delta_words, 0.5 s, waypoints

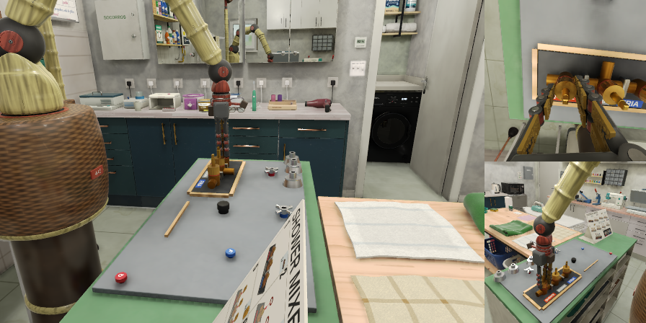R -75 339 1106, 1 100 0, 1 0 -100, 36. Base. Camera 1307, -1 33 94, 100 2 0

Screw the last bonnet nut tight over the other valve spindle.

R right 1 away 1 cw 65 close 10 B500500500
